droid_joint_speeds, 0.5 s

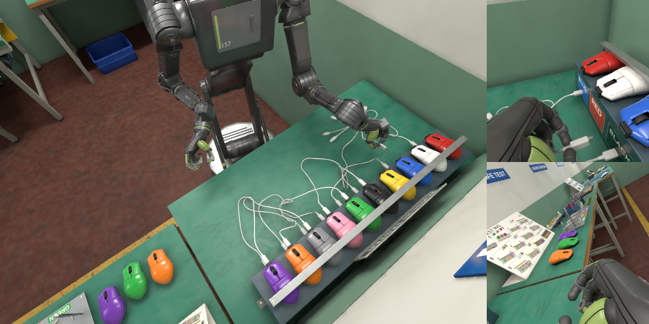R joints -25 12 -14 128 -55 -55 140, 408 -260 105, 92 16 -35, 17 -99 -1, 10, tips 17 29 107, 18 65 108, 6 43 74, -10 40 66, -22 39 59. L joints 29 3 -2 87 -42 -97 105, 560 361 99, 49 16 -86, 29 -96 -1, 0, tips 19 -35 106, 20 -53 108, 6 -45 62, -10 -43 56, -22 -42 51. Torso joints 457. Base. Camera 840 -232 855, -47 13 -87, 35 93 -5

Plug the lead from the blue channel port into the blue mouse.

[0.00, 0.00, 0.00, 0.00, 0.00, 0.00, 0.00, 0.89, 0.000, 0.000, 0.000, 0.000, 0.000, 0.000, 0.000, 0.000, 0.000, 0.000, 0.000, 0.000, 0.000, 0.000, 0.000, 0.10, 0.06, -0.06, -0.20, 0.09, 0.10, 0.07, 1.00, -0.001, 0.005, 0.002, -0.001, -0.005, 0.003, 0.000, 0.000, 0.000, 0.000, 0.000, 0.000, 0.000, 0.000, 0.000, -0.001, 0.000, 0.000, 0.000]
